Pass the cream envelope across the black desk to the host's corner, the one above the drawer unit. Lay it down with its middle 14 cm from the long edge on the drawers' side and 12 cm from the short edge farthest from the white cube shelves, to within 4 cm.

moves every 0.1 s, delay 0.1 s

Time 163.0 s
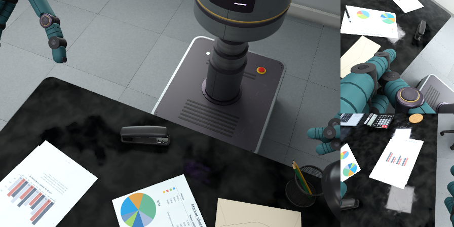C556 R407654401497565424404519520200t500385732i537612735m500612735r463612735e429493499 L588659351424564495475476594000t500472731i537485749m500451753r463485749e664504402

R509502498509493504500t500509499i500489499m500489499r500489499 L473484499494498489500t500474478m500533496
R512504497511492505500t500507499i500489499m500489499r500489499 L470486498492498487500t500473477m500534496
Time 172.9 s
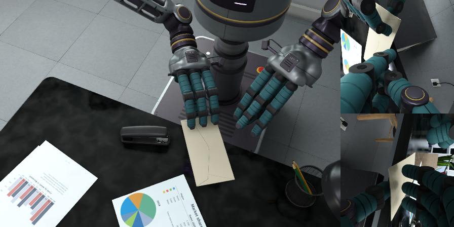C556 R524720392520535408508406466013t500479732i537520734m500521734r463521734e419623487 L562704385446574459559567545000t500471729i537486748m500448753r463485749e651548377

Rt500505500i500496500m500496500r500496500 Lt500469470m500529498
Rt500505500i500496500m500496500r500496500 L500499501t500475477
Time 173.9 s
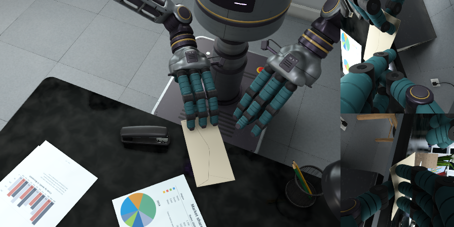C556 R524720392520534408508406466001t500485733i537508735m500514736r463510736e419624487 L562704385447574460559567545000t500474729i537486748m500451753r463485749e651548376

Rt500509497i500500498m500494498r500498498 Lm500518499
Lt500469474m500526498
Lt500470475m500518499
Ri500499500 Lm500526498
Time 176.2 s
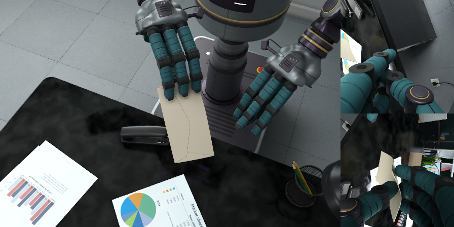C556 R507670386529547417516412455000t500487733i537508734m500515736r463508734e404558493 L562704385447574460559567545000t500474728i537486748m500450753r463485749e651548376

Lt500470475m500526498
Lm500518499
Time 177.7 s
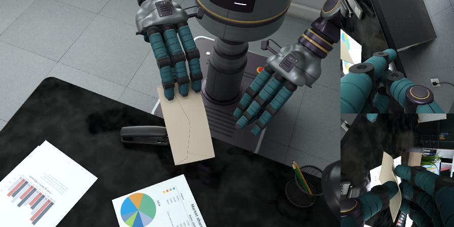C556 R507670386529547417515412455000t500487733i537508734m500515736r463508734e403558493 L562704385447574460559567545000t500474728i537486748m500450753r463485749e651548376

R471473504 Lt500470475m500518499
R466473505500499500500 Lm500527498
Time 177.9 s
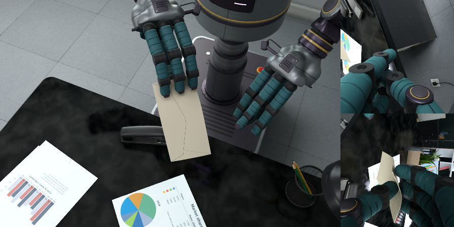C556 R504666386529547417515412455000t500487733i537508734m500515736r463508734e403552497 L562704385447574460559567545000t500474728i537486748m500450753r463485749e651548376

R460476505500497500500e497471551 Lt500469474m500519499
R455480506500496500500 Lt500470475m500527498
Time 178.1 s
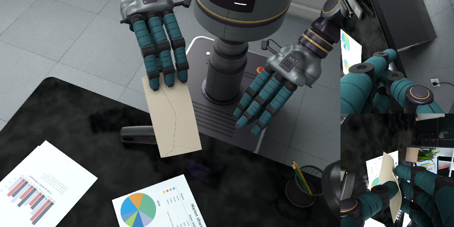C556 R497660387529548417516412455000t500488733i537508734m500515736r463508734e403543505 L562704385447574460559567545000t500474728i537486748m500450753r463485749e651548377

R452487507500497500500 Lm500518499
R453493508499497500500e496509556 Lt500469474m500527498
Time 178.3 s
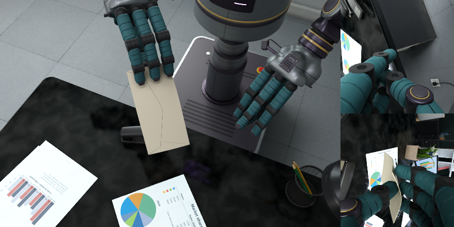C556 R488656388532549419517413454000t500488733i537508734m500515736r463508734e403537517 L562704385447574460559567545000t500474728i537486748m500450753r463485749e651548377

R455498509499497500500e495527559 Lt500470475m500518499
R457503510500498501500e494546567 Lm500527498
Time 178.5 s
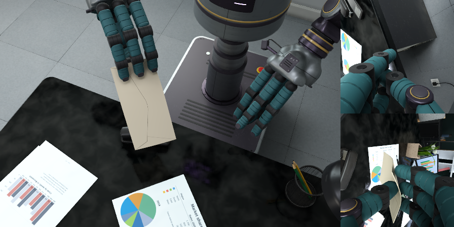C556 R478654390534550420519413454000t500488733i537508734m500515736r463508734e403536528 L562704385447574460559567545000t500474728i537486748m500450753r463485749e651548377

R458506510499498501500 Lt500469474m500518499
R458510511499498500500 Lt500470475m500527498
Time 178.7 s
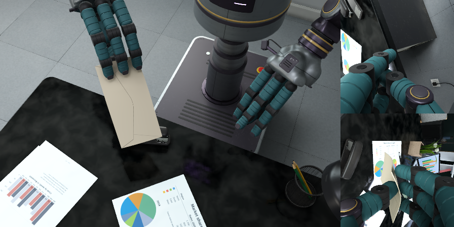C556 R468655392535551422521414453000t500488733i537508734m500515736r463508734e402544541 L562704385447574460559567545000t500474728i537486748m500450753r463485749e651548377

R455515512499498500500 Lm500518499
R456519512499498500500m500493498 Lt500469474m500527498
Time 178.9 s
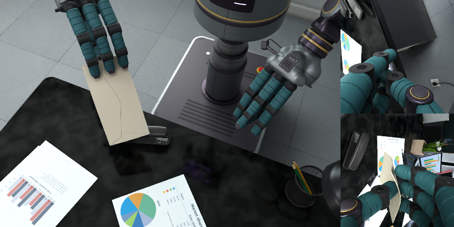C556 R460657394537552423523415453000t500488733i537508734m500515736r463508734e402558555 L562704385447574460559567545000t500474728i537486748m500450753r463485749e651548377

R456524514499498500500 Lt500470475m500518499
R457529514500498500500 Lm500527498
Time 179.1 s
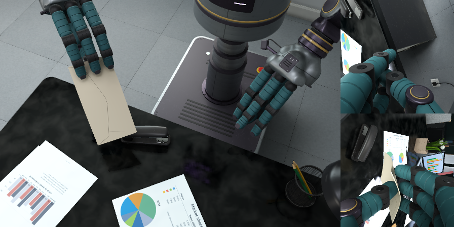C556 R450662397539552424524415454000t500488733i537508734m500515736r463508734e405574565 L562704385447574460559567545000t500474728i537486748m500450753r463485749e651548377

R458533515500498500500 Lt500469474m500518499
R462535515500498501500 Lt500470475m500527498
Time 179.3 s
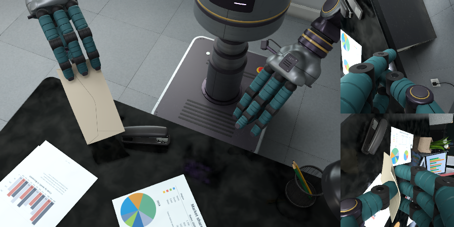C556 R440668401541552425525415454000t500488733i537508734m500515736r463508734e408586571 L561704385447574460559567545000t500474728i537486748m500450753r463485749e651548377

R465537515501498501500 Lm500518499
R469536513502498501500 Lt500469474m500527498
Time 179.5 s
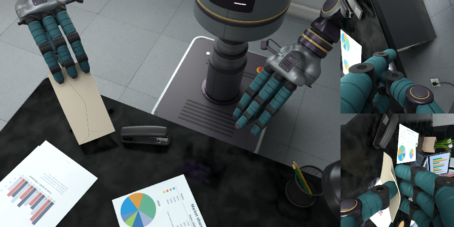C556 R431675404543552426526415455000t500488733i537508734m500515736r463508734e411596573 L561704385447574460559567545000t500474728i537486748m500450753r463485749e651548376

R473535512502498502500 Lt500470475m500518499
R477533512502498502500 Lm500527498
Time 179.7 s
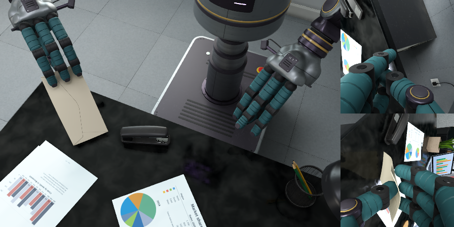C556 R424683408545552428527415455000t500488733i537508734m500515736r463508734e412602573 L561704385447574460559567545000t500474728i537486748m500450753r463485749e651548377

R480531511502499502500 Lt500469474m500519499
R482528509502499502500 Lt500470475m500527498
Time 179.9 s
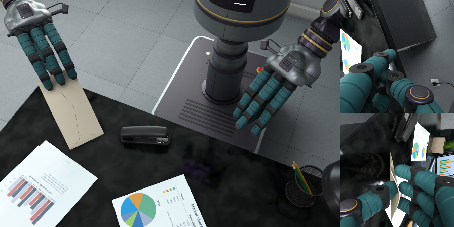C556 R418691411546553429529415455000t500488733i537508734m500515736r463508734e413607571 L561704385447574460559567545000t500474728i537486748m500450753r463485749e651548376

R485526508502499502500e501514489 Lm500518499
R487523508502499502500 Lt500469474m500527498
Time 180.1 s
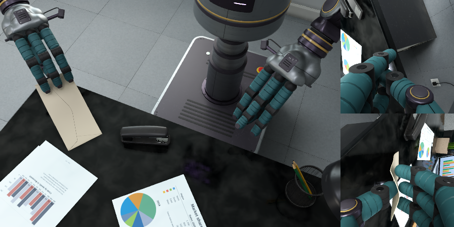C556 R414697413547554430529416455000t500488733i537508734m500515736r463508734e414611570 L561704385447574460559567545000t500473728i537486748m500450753r463485749e651548376

R489520507502499502500 Lt500470475m500519499
R491517506 Lm500527498
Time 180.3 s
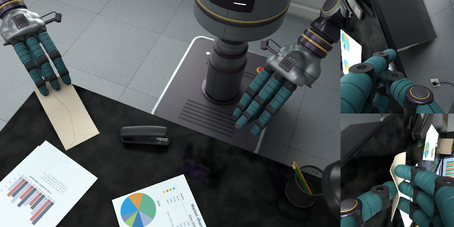C556 R410704415548554431531416455000t500488733i537508734m500515736r463508734e415615567 L561704385447574460559567545000t500473728i537486748m500450753r463485749e651548376

R493514505501499501500 Lt500469474m500518499
R495510504 Lt500470475m500527498
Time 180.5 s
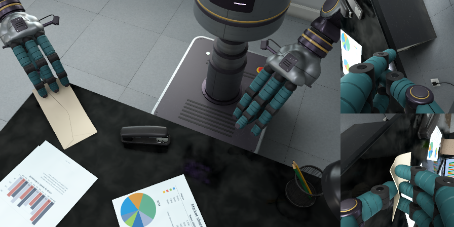C556 R409707416548555432531416455000t500488733i537508734m500515736r463508734e415616566 L561704385447574460559567545000t500473728i537486748m500450753r463485749e651548376

Lm500519499
Lt500469474m500527498
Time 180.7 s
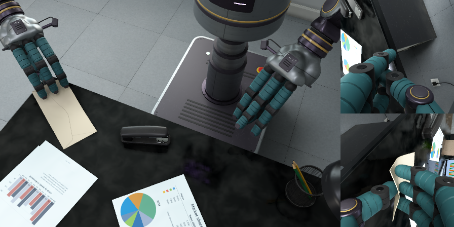C556 R407710417549555432532416455000t500488733i537508734m500515736r463508734e415618565 L561704385447574460559567545000t500474728i537486748m500450753r463485749e651548376

Lt500470475m500518499
Lm500527498
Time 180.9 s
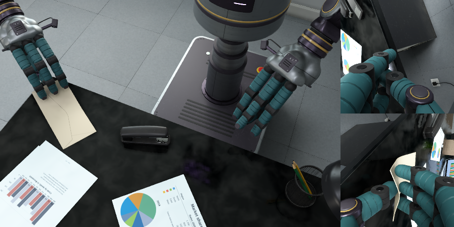C556 R407710417549555432532417455000t500488733i537508734m500515736r463508734e415617565 L561704385447574460559567545000t500473728i537486748m500450753r463485749e651548376

Lt500469474m500519499
Lt500470475m500527498
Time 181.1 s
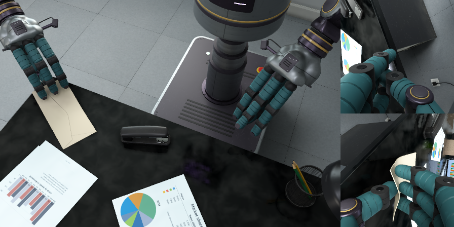C556 R407710417548556432532417455000t500488733i537508734m500515736r463508734e415617565 L561704385447574460559567545000t500473728i537486748m500450753r463485749e651548376

Rt500498499i500507501m500501499r500507501 Lm500518499
R501496500t500481500i500519501m500515499r500519501 Lt500469474m500527498
R501495500t500473499i500528500m500516498r500522500 Lt500470475m500519499
